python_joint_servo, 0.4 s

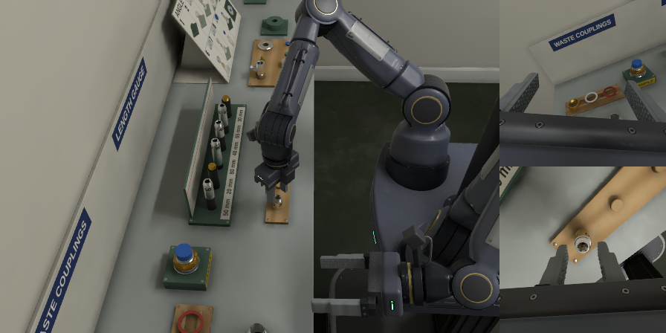R joints 10 53 49 106 -63 67 -67, 416 -45 70, 0 0 -100, -65 -76 0, 37. L joints 59 -31 -5 144 86 60 24, 322 343 321, 98 -7 -21, -15 -89 -43, 110. Torso joints 494. Base. Camera 374 743 1047, 9 -66 -74, -100 -8 -5
right.servo_j([0.180, 0.929, 0.847, 1.851, -1.099, 1.161, -1.176])
right.gripper.move(0.037)
left.servo_j([1.035, -0.546, -0.089, 2.512, 1.493, 1.042, 0.427])
left.gripper.move(0.110)
torso.move(0.494)
base.move(0.000, 0.000, 0.000)

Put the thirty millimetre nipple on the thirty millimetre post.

right.servo_j([0.186, 1.014, 0.788, 1.865, -1.200, 1.095, -1.127])
left.servo_j([1.035, -0.547, -0.090, 2.512, 1.492, 1.043, 0.427])
